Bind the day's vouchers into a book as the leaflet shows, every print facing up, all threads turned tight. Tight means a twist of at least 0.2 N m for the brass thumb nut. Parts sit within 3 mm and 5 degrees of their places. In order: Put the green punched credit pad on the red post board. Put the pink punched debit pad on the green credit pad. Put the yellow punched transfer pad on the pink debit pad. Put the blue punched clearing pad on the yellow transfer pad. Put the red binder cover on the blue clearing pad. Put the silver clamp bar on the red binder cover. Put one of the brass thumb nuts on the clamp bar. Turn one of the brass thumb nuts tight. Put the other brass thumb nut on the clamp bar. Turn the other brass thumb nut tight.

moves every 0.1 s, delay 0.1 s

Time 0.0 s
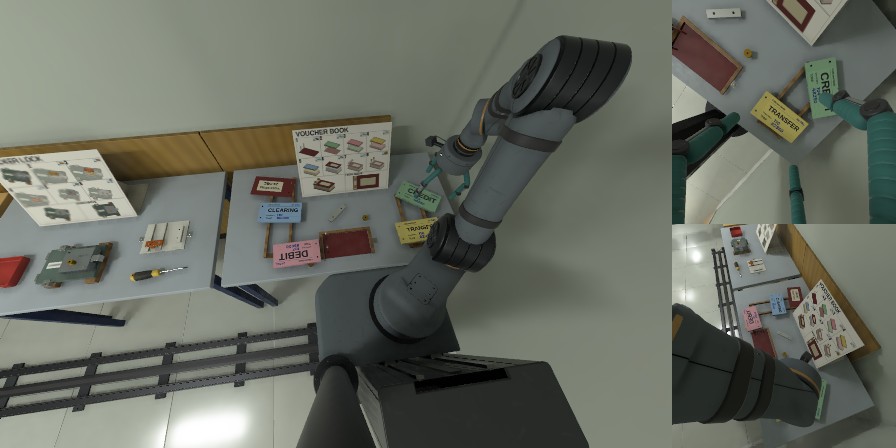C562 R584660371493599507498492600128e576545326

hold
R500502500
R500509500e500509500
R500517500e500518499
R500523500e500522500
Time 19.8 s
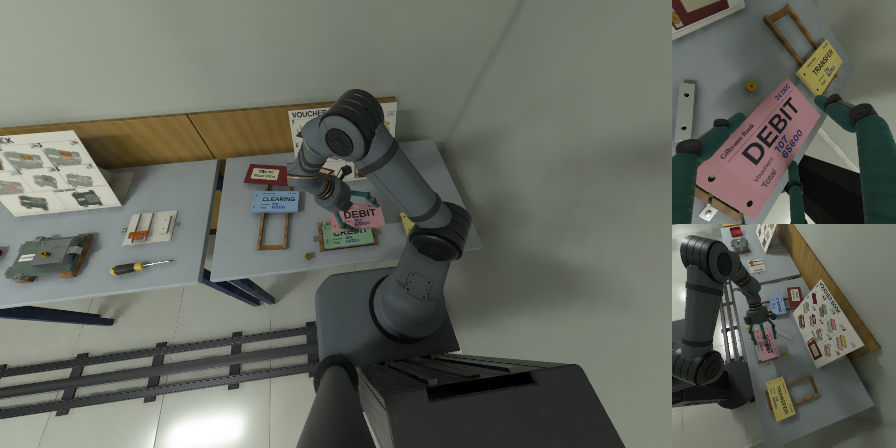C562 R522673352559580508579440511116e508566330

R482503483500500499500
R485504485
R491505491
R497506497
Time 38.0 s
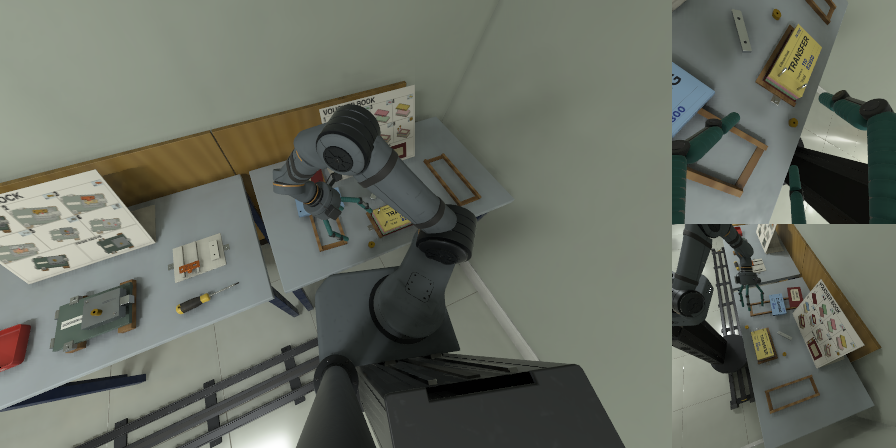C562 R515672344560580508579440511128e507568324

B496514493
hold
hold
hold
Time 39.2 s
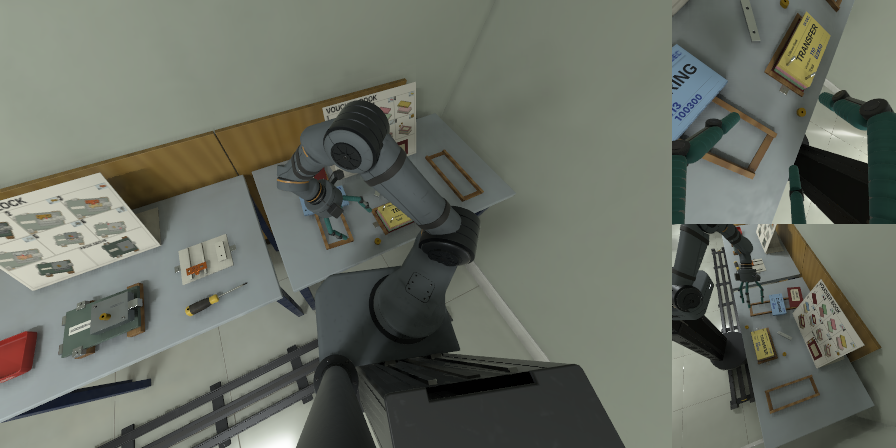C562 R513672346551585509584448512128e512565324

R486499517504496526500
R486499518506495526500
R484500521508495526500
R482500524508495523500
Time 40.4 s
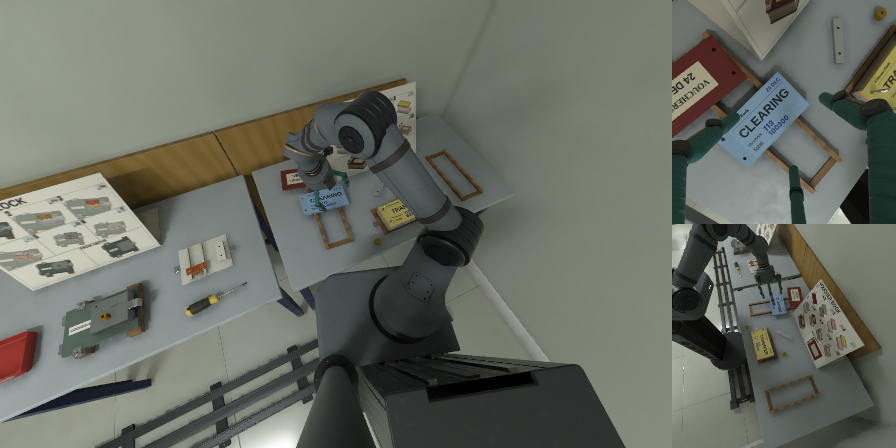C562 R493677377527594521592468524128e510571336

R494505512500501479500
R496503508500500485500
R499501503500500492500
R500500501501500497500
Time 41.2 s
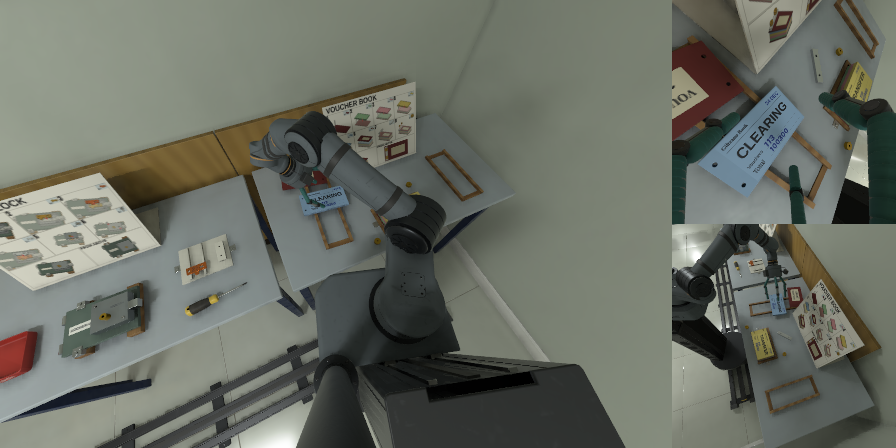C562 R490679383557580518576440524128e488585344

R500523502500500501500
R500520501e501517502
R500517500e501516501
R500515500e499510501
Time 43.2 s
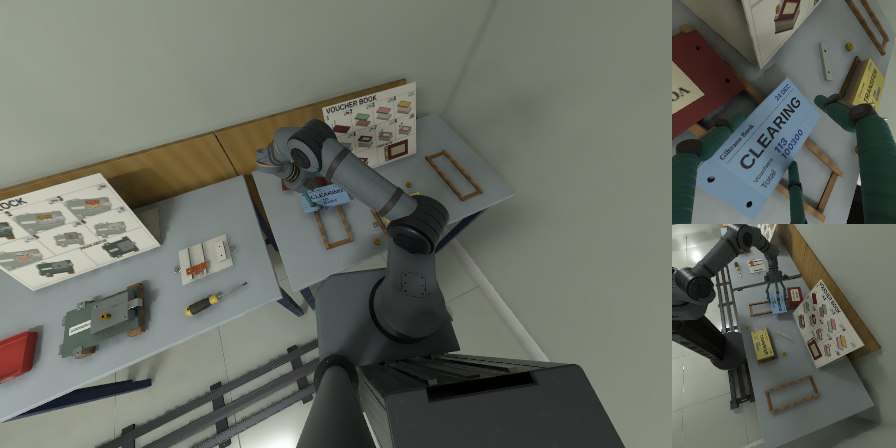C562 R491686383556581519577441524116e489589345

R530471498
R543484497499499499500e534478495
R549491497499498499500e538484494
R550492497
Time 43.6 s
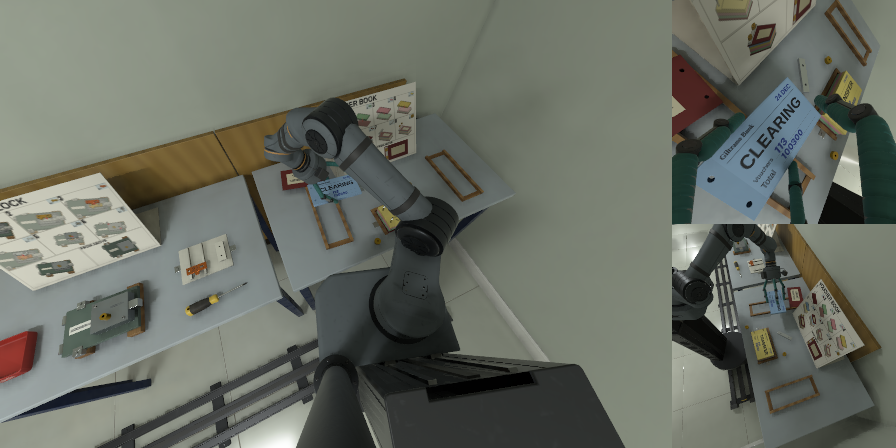C562 R504673383556580520576441526116e501576343

R549492496500499499500
R549493496500498500500
R549494496500498500500
R550495496499499499500
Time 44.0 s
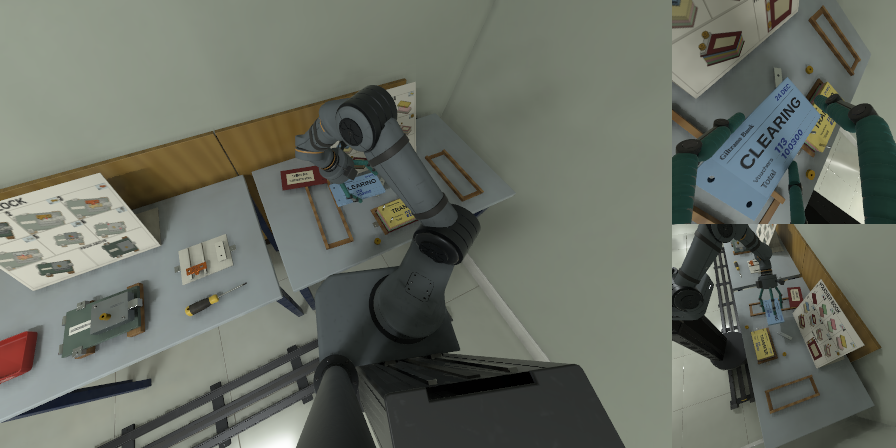C562 R526670382555580522575440528116e517568339

R549496497499499499500
R548497497499498500500
R549499496500498500500e535493492
R550501496500498499500e534497492
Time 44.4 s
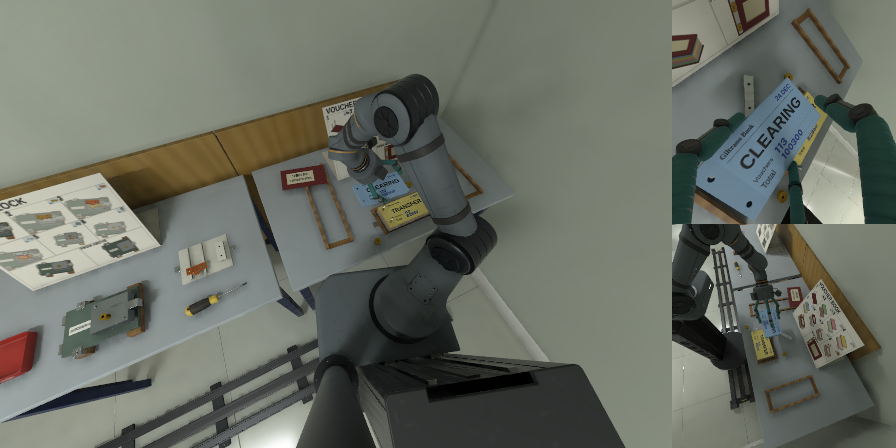C562 R548668381555580523574440531116e532562337

R549504496500498500500e533497494
R546507497500498500500e530499497
R538510497e524504499
R527512497
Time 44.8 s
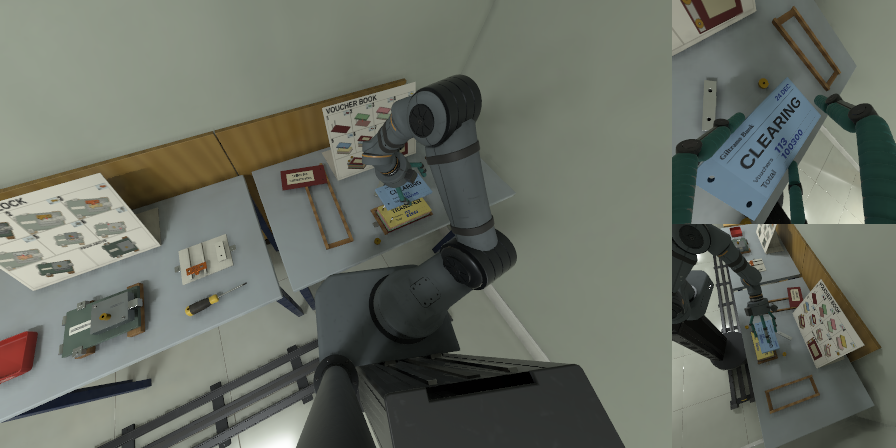C562 R570670380554580525573440533116e546561334

R514508499500499500500
hold
hold
hold
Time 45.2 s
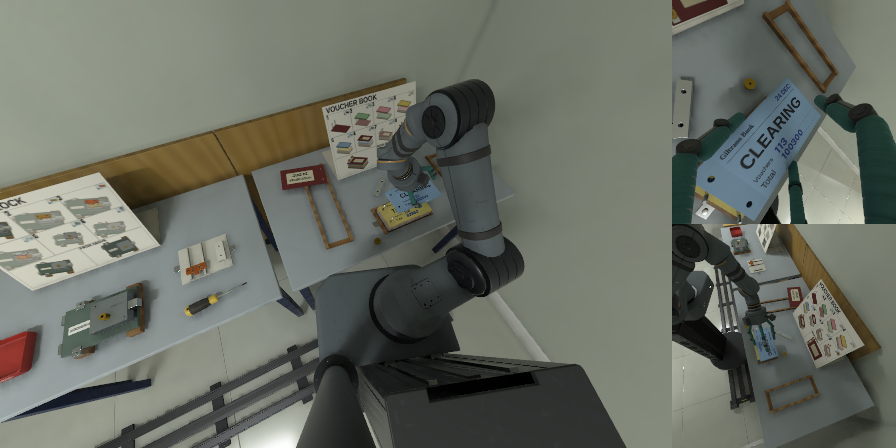C562 R578673380554580526572440534116e551563335

hold
hold
hold
R492502489
R486504479500501500500
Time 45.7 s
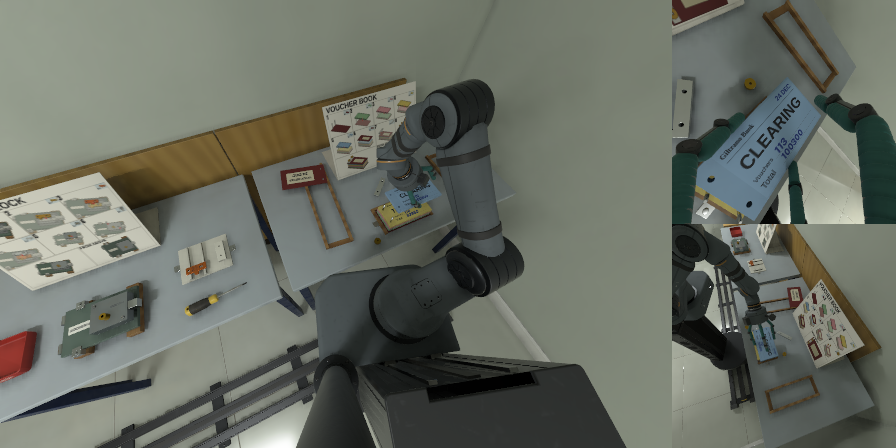C562 R577673379554580526573440534116e551563334

R488505481
R493506488
R497508495
R499508499
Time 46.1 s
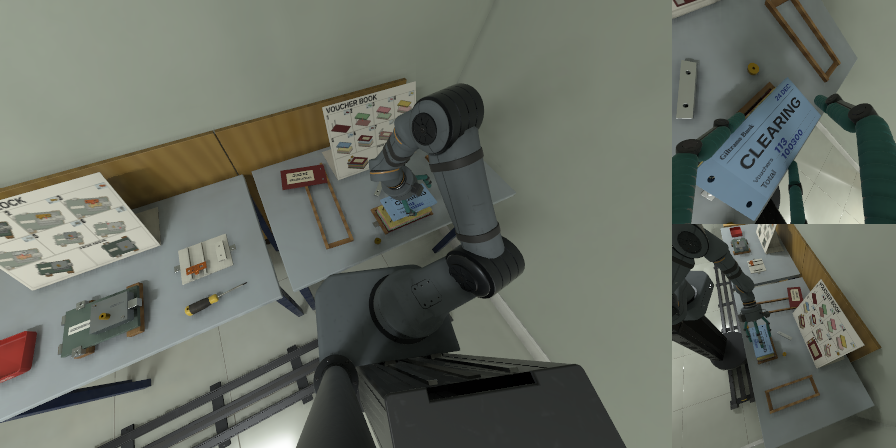C562 R573676372555580525573440533116e546563332

R499507500
R500507500
hold
R500501500
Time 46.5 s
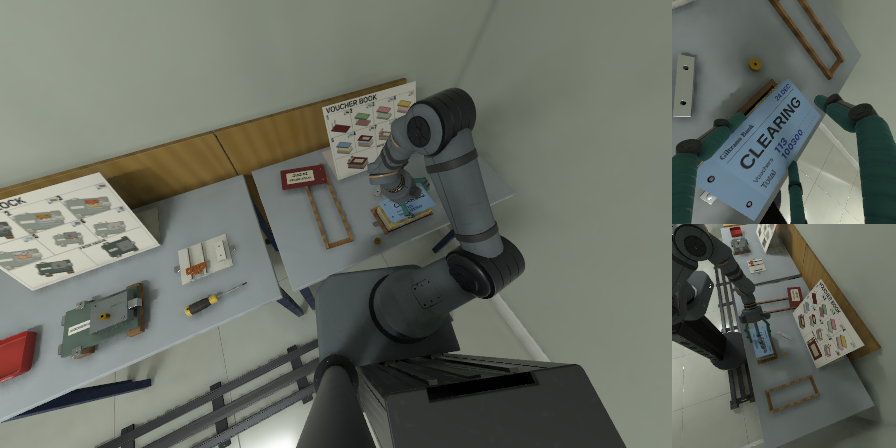C562 R572679372555580525573440533116e545566334

hold
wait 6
R500501500
R500503500
R500504500
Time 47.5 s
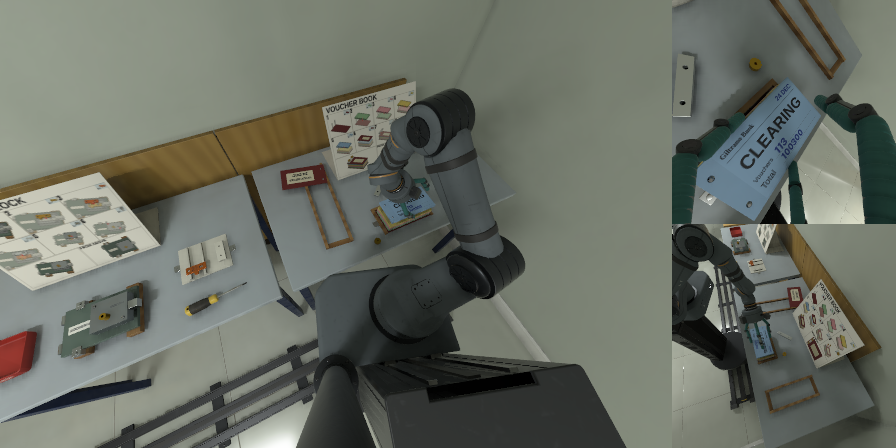C562 R572680372554580525573440533116e545566334

R500504499
hold
hold
hold
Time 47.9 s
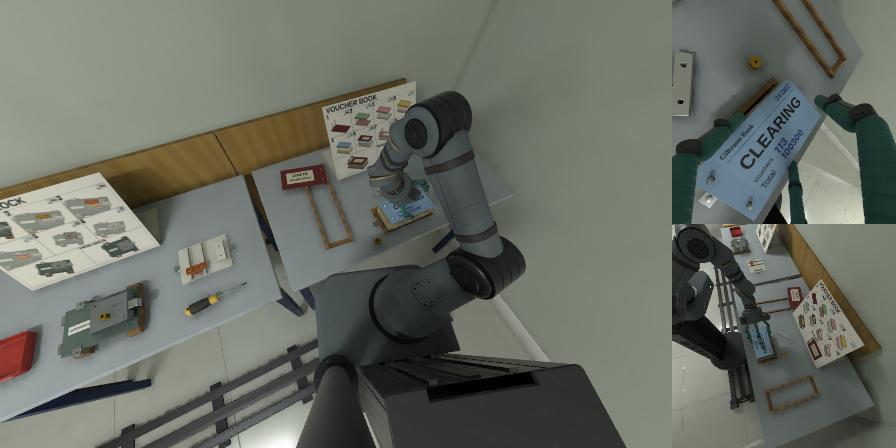C562 R572681372554580525573440533116e545568334

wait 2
R499505501
R499510501
R499510501
R499507500
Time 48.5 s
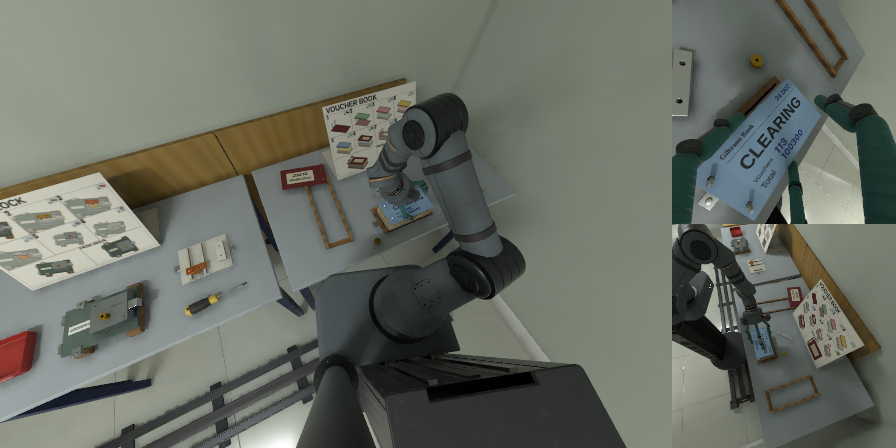C562 R572684372555580525573440533116e544570336

R500503500
hold
hold
hold
hold
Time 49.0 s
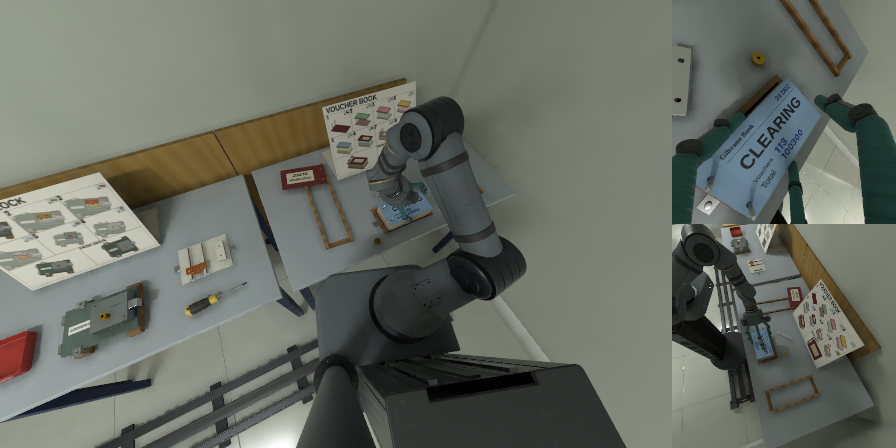C562 R572685372554580525573440533116e544571336

R500500500500500500512
hold
hold
hold
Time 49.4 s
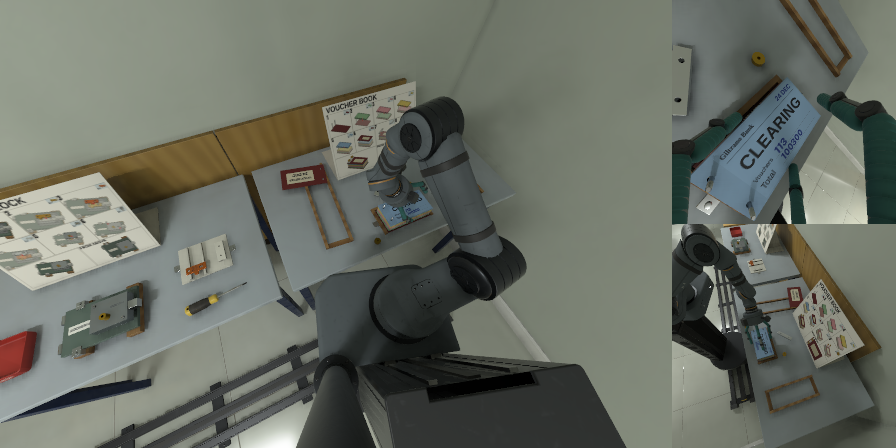C562 R572685372554580526573440533127e544571336

hold
hold
R500485500
R498470501501501501500e508476486
R489467504505506507500e512474481
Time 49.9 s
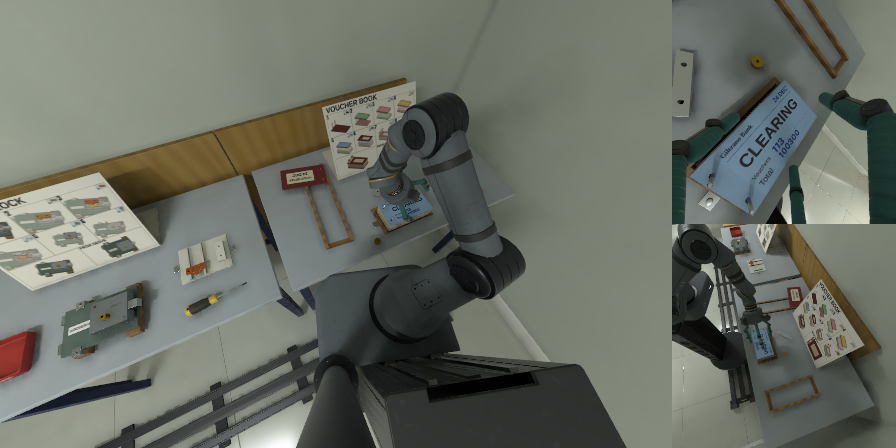C562 R572681372554580526573440533128e544569335

R479471508510513513500
R471482512514520519500
R465492515515524522500
R464496515514525524500
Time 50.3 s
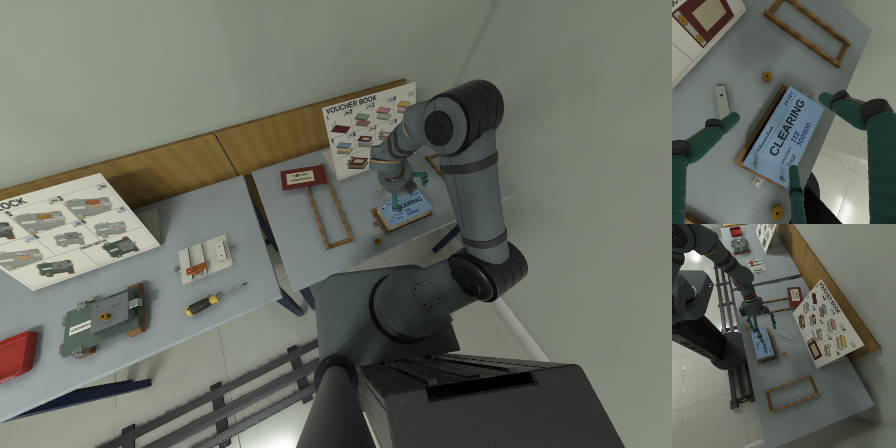C562 R562671376541587529590456505128e549559327

R463496516513525525500
R464496515512525525500
R464496515510526525500
R463496515508526525500
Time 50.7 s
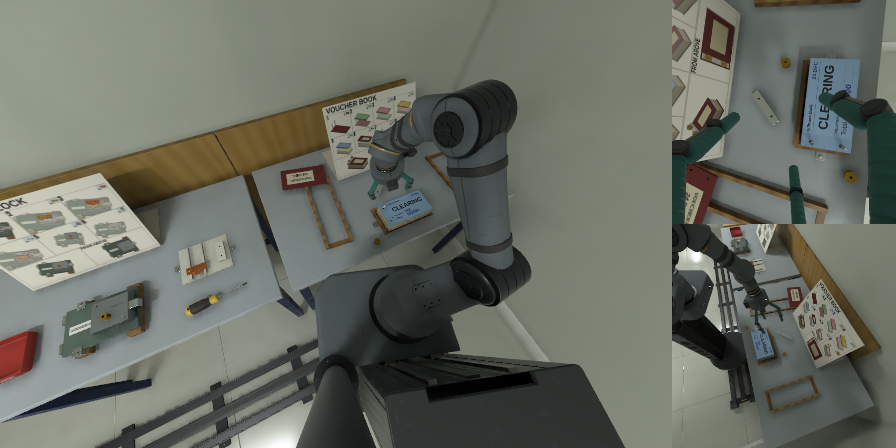C562 R545669382519592533593494463128e552557324

R462497515506527525500
R462499515503527525500e500505505
R462500515500527525500e500507507
R462500516498528524500
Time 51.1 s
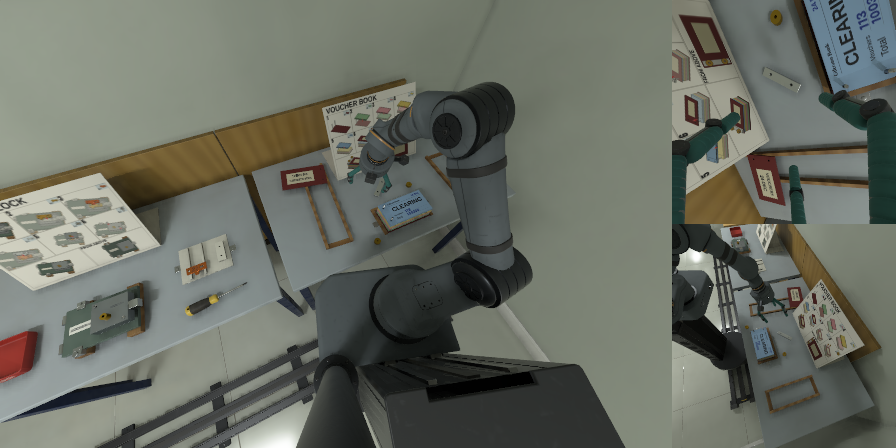C562 R528667389499593536565528429128e552558325

R462501515496529523500
R461503515493529522500
R461505515490529522500
R460506515488529520500
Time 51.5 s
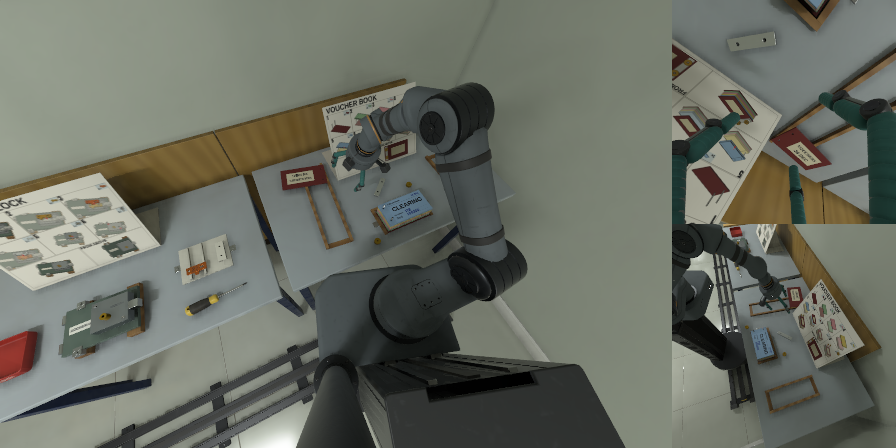C562 R511667395482593532515534407128e549562331

R460507515485530518500
R460508515483530516500
R460510515481530515500
R460511515480531512500
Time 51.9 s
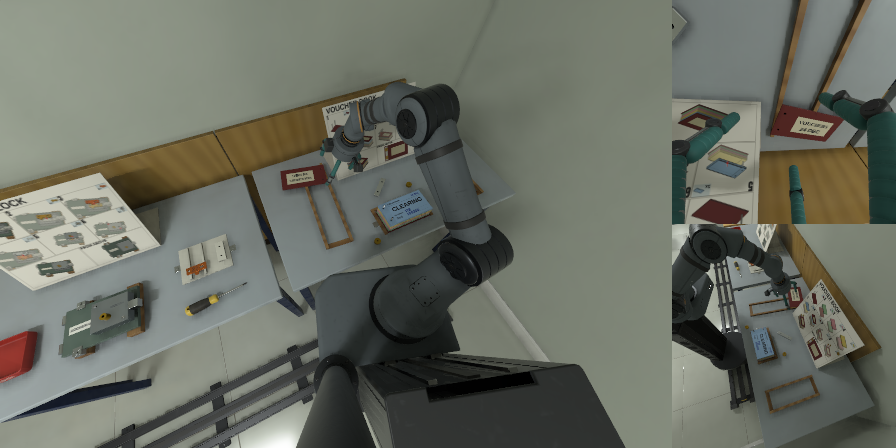C562 R494670402470593519464508407128e543569343

R460511515478531510500
R459512515477531508500
R460512515477531506500
R461511514478529504500
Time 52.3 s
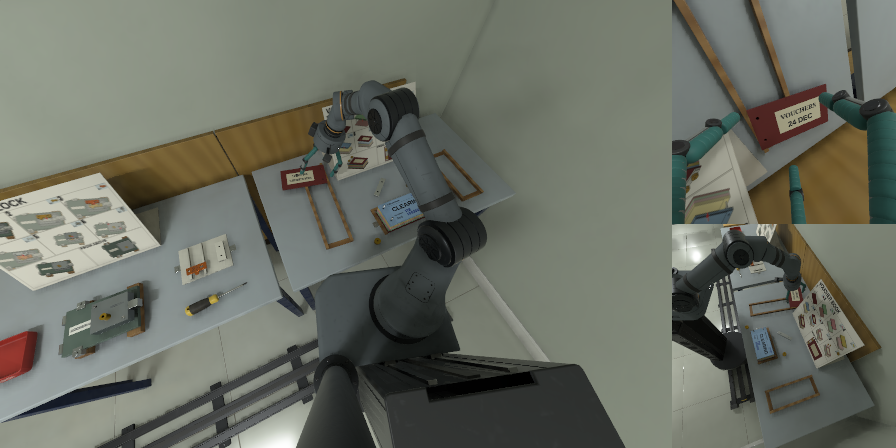C562 R475675408462593502427471439128e531580358

R465511513480526503500
R475513510486519502500
R485515506492512501500
R494509503497506501500
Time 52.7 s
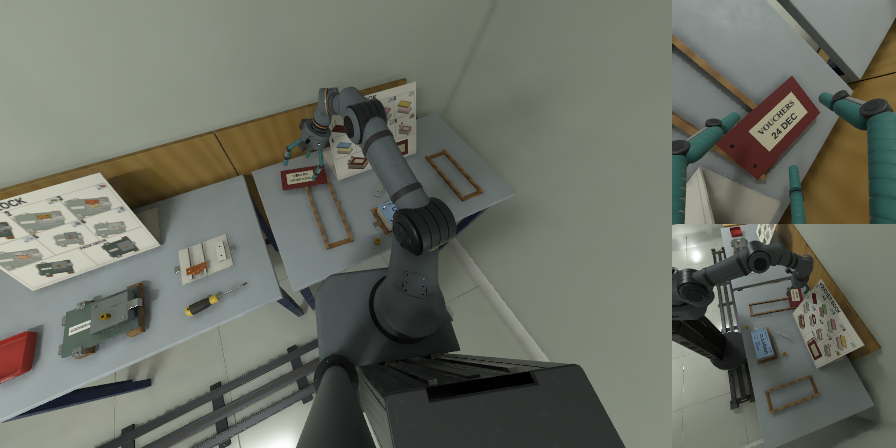C562 R462681412458590489413457477128e519594370

hold
R501500501
hold
hold
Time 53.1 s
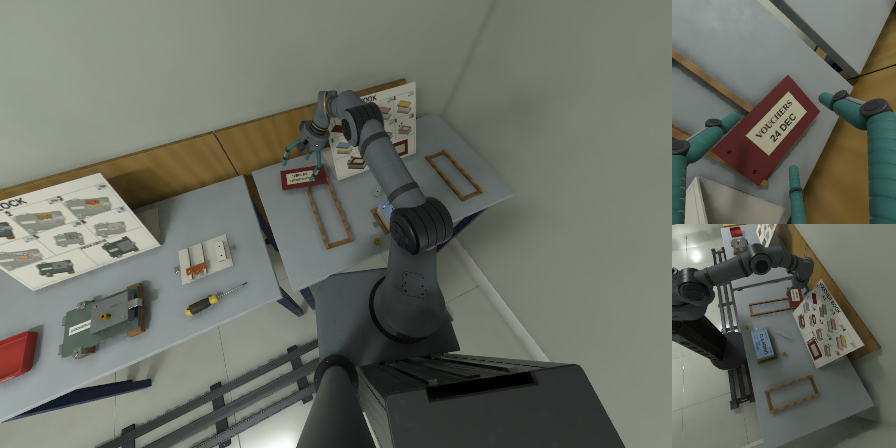C562 R461682413457590489412456481128e517597371

hold
R500511502
R499522503500500501500
R499524502
R500518501
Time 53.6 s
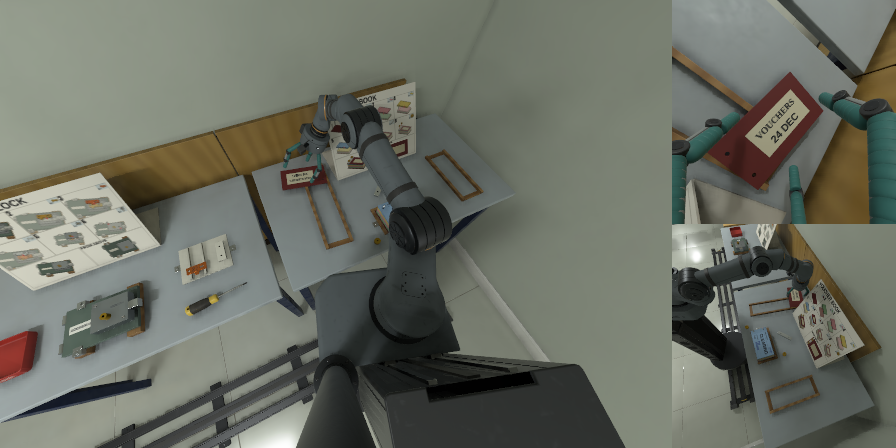C562 R461687414457590489413455481128e517600372

R500509500
R500503500
hold
hold
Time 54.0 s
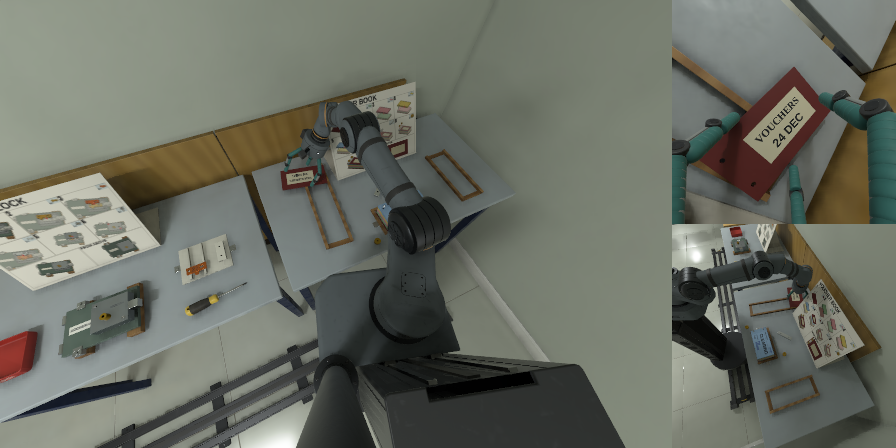C562 R461692414456589490413455480128e516604373

R500505499502500492500
R499510499504500485500
R496513499504500483500
R498514500503500485500
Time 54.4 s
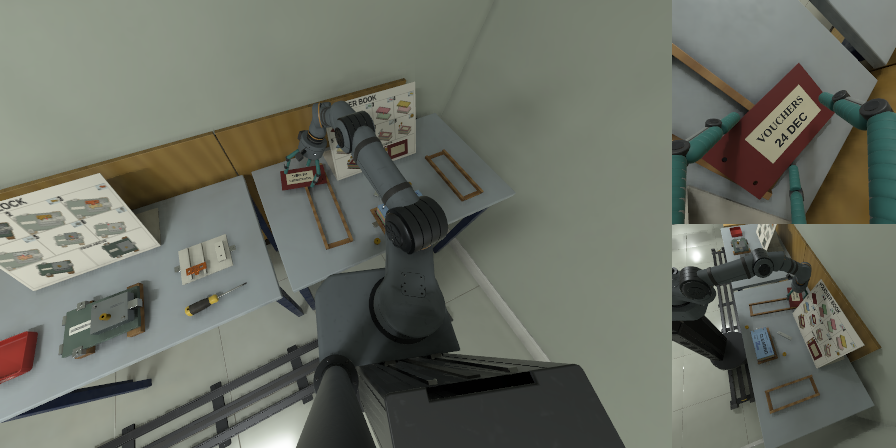C562 R460694414466594492409465479128e511603371

R499513500497500496500
R500510500493500507500
R500508500498499514500
R501507499505499516500e531484499
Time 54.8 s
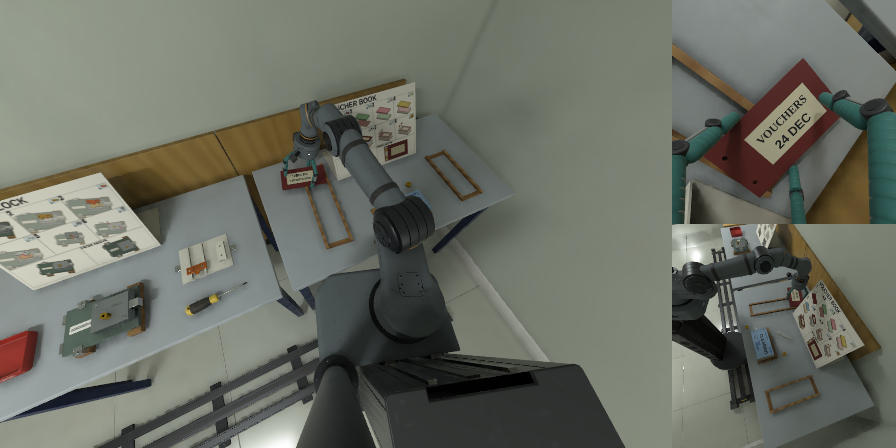C562 R460696415474596491406473480128e506606373

R501507500503500513500
R501507500497500508500
R500507500496500505500
hold
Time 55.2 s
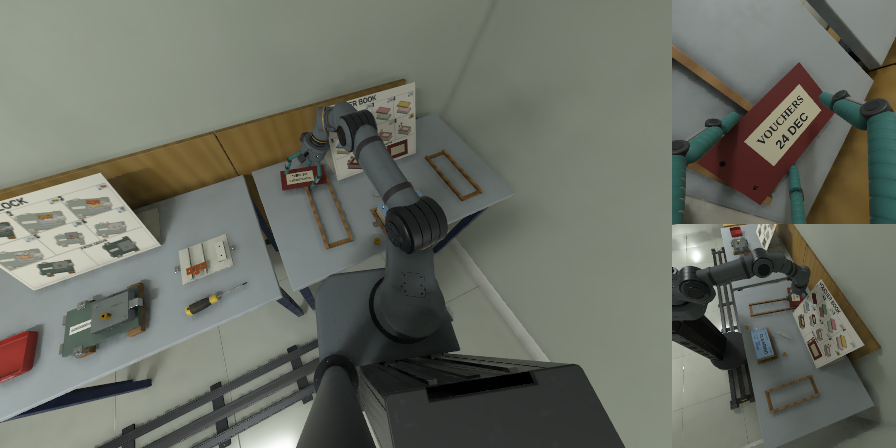C562 R461696414458590492412457480128e514603373

hold
R500492500499500500488
R500475499
R500457497500500501500
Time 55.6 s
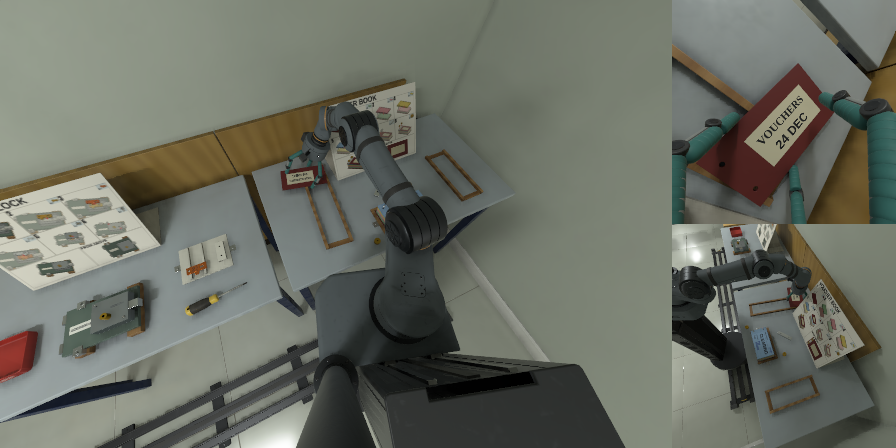C562 R461694414457590490412456480128e516602373

R505452489
R512464475
R519480462499498500500
R527489457499491500500
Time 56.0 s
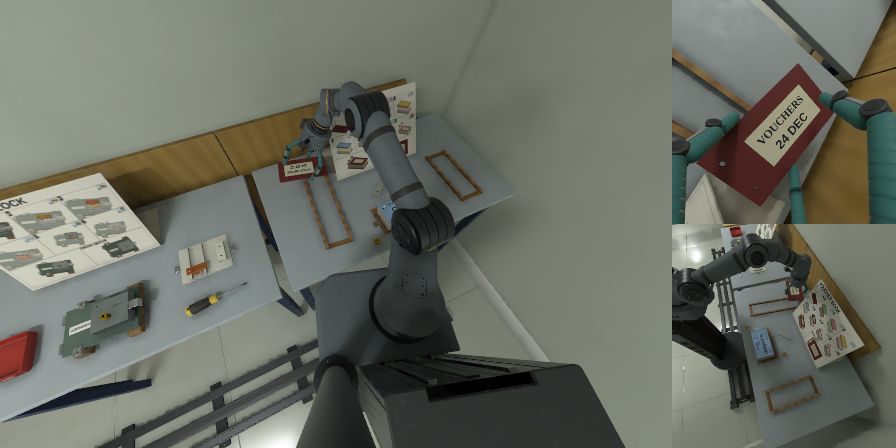C562 R463677408456589491413455480128e520585367

R534492460499483500500
R537495469499476500500
R538496477499471500500
R538497484498469499500
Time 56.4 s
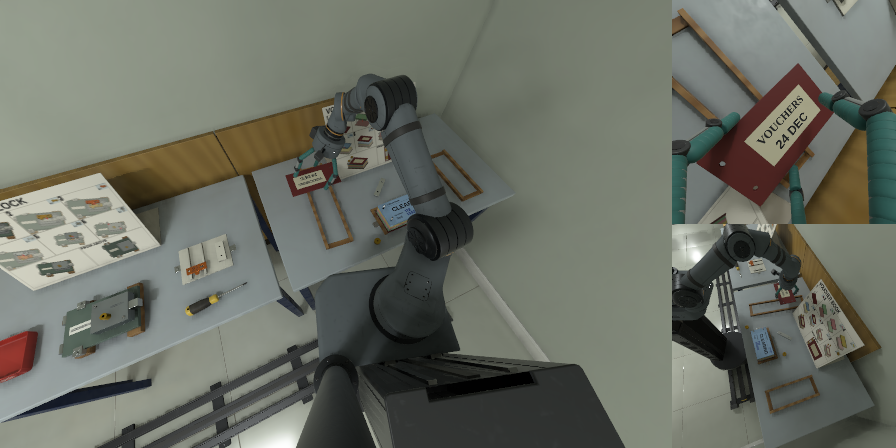C562 R477673392459590483420456461127e530575361

R537497488499469499500
R535498491500469499500
R536498492500468499500
R536498493499468499500
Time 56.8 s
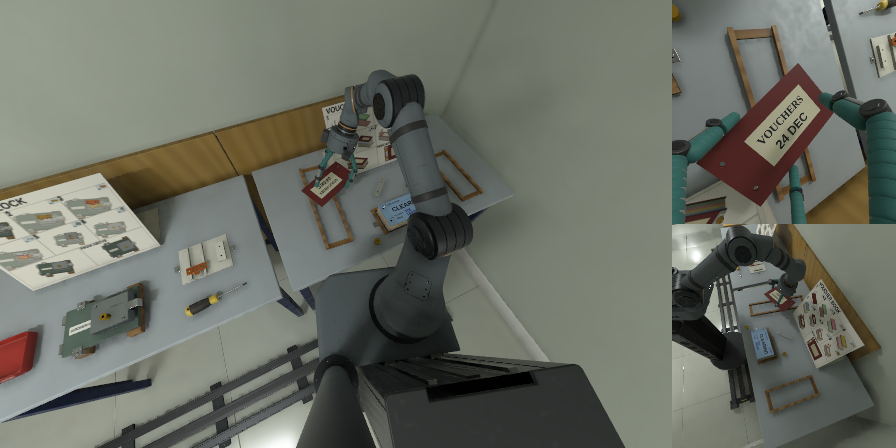C562 R494672386472590467446456428127e534576363

R535498493499469499500
R535498493500469499500
R536498493500468499500
R536498494500468499500e500500498
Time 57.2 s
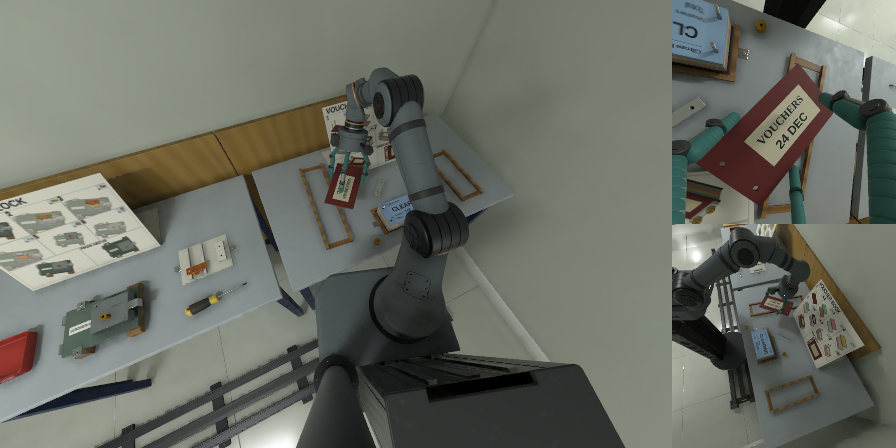C562 R510671383491590458485457411127e534577365

R536498495500469499500
R536498494499469499500
R535498495499469499500
R534499496500469499500
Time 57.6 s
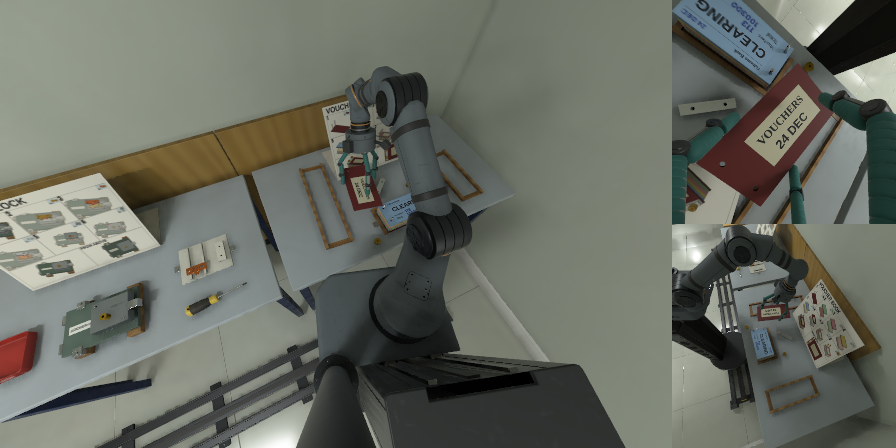C562 R525670381511590459528457414127e535575363

R535499496500468499500
R536499495500469500500
R535500496500470500500
R534501496500469499500
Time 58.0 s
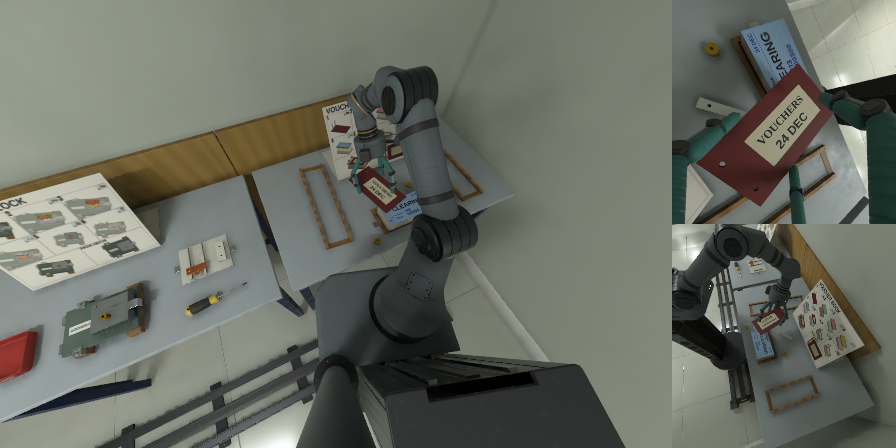C562 R541670379530591469565458437127e538569357

R533501497500469499500
R533502497500470500500
R534502497499470500500e519490478
R534503497500470500500
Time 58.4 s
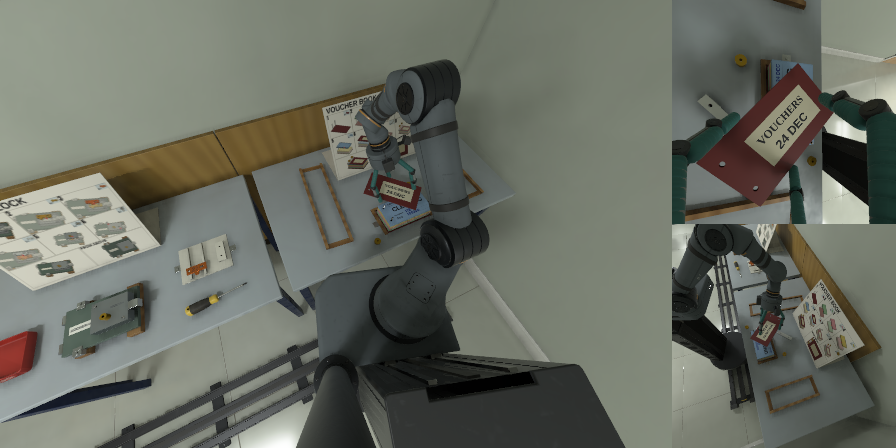C562 R556671378541590487586457473127e543562349

R533504497500470500500
R531507497500470500500
R529510497500472500500
R524511497500478500500
